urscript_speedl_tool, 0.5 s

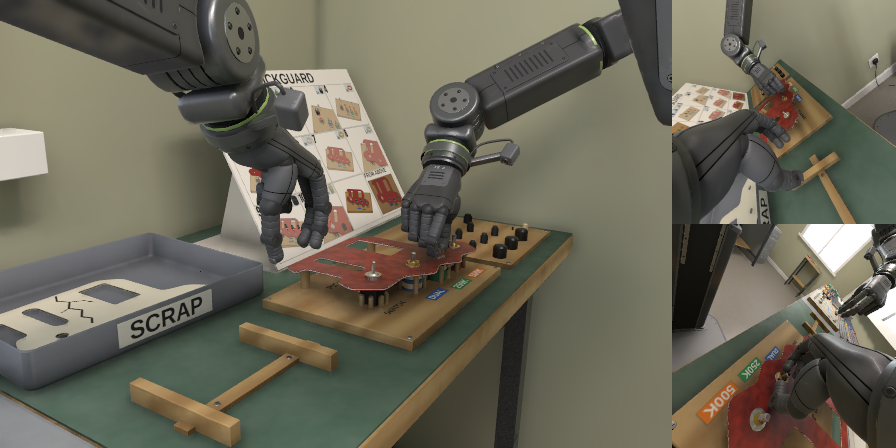R 131 243 733, -3 100 -5, -43 -6 -90, 6, tips 15 26 89, 15 53 90, 5 37 61, -8 34 55, -18 33 49. L -38 164 532, 0 100 0, -52 0 -85, 40, tips 13 -13 104, 20 -66 105, 6 -65 105, -8 -34 56, -18 -33 50. Base. Camera 273, 0 26 96, 100 -1 0

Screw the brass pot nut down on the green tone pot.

speedl(in_tool([-0.002, 0.002, 0.000, 0.00, 0.01, -0.03]), a=5) # right
rq_move(255) # right
set_thumb([0.000, 0.016, -0.005]) # right
set_index([0.003, -0.015, -0.005]) # right
set_middle([0.001, -0.002, -0.004]) # right
set_ring([0.000, 0.001, -0.003]) # right
set_little([0.000, 0.001, -0.002]) # right
speedl(in_tool([-0.001, 0.001, 0.000, 0.00, 0.00, 0.00]), a=5) # left
rq_move(130) # left
set_thumb([0.000, 0.000, 0.000]) # left
set_index([0.000, 0.000, 0.000]) # left
set_middle([0.000, 0.000, 0.000]) # left
set_ring([0.000, 0.000, 0.000]) # left
set_little([0.000, 0.000, 0.000]) # left
set_base([0.000, 0.000, 0.000])
